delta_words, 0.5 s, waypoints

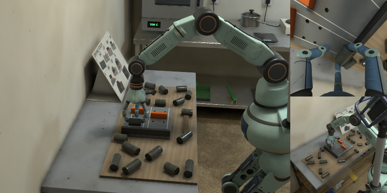R -27 911 1614, -1 100 -7, -11 -7 -99, 57, tips 0 -34 145, 33 17 146, -34 17 146. Base. Camera 993, 1 44 90, 100 -2 0

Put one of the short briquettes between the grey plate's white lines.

R down 27 near 4 close 2t500496501i498501500m503501500
